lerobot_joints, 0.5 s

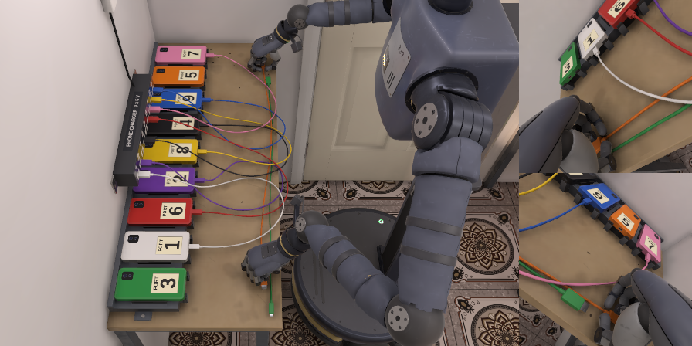R joints -27 39 13 104 45 -45 -8, 382 -425 -5, 1 1 -100, 100 8 1, 1, tips 18 35 106, 18 59 107, 6 43 74, -10 40 66, -21 39 60. L joints 21 60 -71 118 -1 -66 79, 388 281 -4, -1 15 -99, -100 -6 0, 1, tips 17 -35 106, 19 -59 107, 6 -43 74, -10 -40 66, -21 -39 60. Torso joints 821. Base. Camera 398 789 1144, 0 -58 -82, -100 0 0
{"right_j1.pos": -26.6, "right_j2.pos": 38.5, "right_j3.pos": 12.6, "right_j4.pos": 104.3, "right_j5.pos": 45.4, "right_j6.pos": -44.9, "right_j7.pos": -7.9, "right_grip.pos": 1, "right_thumb_x.pos": 17.6, "right_thumb_y.pos": 35.2, "right_thumb_z.pos": 105.9, "right_index_x.pos": 18.4, "right_index_y.pos": 58.6, "right_index_z.pos": 107.1, "right_middle_x.pos": 6.1, "right_middle_y.pos": 43.2, "right_middle_z.pos": 74.1, "right_ring_x.pos": -10.1, "right_ring_y.pos": 40.1, "right_ring_z.pos": 66.5, "right_little_x.pos": -21.1, "right_little_y.pos": 38.9, "right_little_z.pos": 59.6, "left_j1.pos": 20.9, "left_j2.pos": 60.4, "left_j3.pos": -71.3, "left_j4.pos": 118.3, "left_j5.pos": -1.4, "left_j6.pos": -65.9, "left_j7.pos": 79.1, "left_grip.pos": 1, "left_thumb_x.pos": 17.1, "left_thumb_y.pos": -34.8, "left_thumb_z.pos": 106.1, "left_index_x.pos": 18.5, "left_index_y.pos": -58.7, "left_index_z.pos": 107.0, "left_middle_x.pos": 6.4, "left_middle_y.pos": -43.5, "left_middle_z.pos": 73.9, "left_ring_x.pos": -10.0, "left_ring_y.pos": -40.2, "left_ring_z.pos": 66.3, "left_little_x.pos": -21.0, "left_little_y.pos": -38.9, "left_little_z.pos": 59.7, "t1.pos": 820.7, "forward.pos": 0.0, "left.pos": 0.0, "turn_left.pos": 0.0}

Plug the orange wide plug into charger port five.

{"right_j1.pos": -26.4, "right_j2.pos": 38.5, "right_j3.pos": 12.3, "right_j4.pos": 103.9, "right_j5.pos": 45.4, "right_j6.pos": -45.0, "right_j7.pos": -8.0, "right_grip.pos": 0, "right_thumb_x.pos": 17.6, "right_thumb_y.pos": 39.2, "right_thumb_z.pos": 106.9, "right_index_x.pos": 19.0, "right_index_y.pos": 53.6, "right_index_z.pos": 107.7, "right_middle_x.pos": 6.1, "right_middle_y.pos": 43.4, "right_middle_z.pos": 74.4, "right_ring_x.pos": -10.2, "right_ring_y.pos": 40.5, "right_ring_z.pos": 65.7, "right_little_x.pos": -20.8, "right_little_y.pos": 38.8, "right_little_z.pos": 59.7, "left_j1.pos": 20.9, "left_j2.pos": 60.2, "left_j3.pos": -71.4, "left_j4.pos": 118.0, "left_j5.pos": -1.2, "left_j6.pos": -65.9, "left_j7.pos": 79.0, "left_grip.pos": 0, "left_thumb_x.pos": 17.1, "left_thumb_y.pos": -39.8, "left_thumb_z.pos": 106.1, "left_index_x.pos": 18.5, "left_index_y.pos": -53.3, "left_index_z.pos": 107.7, "left_middle_x.pos": 6.3, "left_middle_y.pos": -43.9, "left_middle_z.pos": 74.4, "left_ring_x.pos": -10.2, "left_ring_y.pos": -40.6, "left_ring_z.pos": 65.4, "left_little_x.pos": -20.6, "left_little_y.pos": -38.8, "left_little_z.pos": 59.8, "t1.pos": 819.8, "forward.pos": 0.0, "left.pos": 0.0, "turn_left.pos": 0.0}
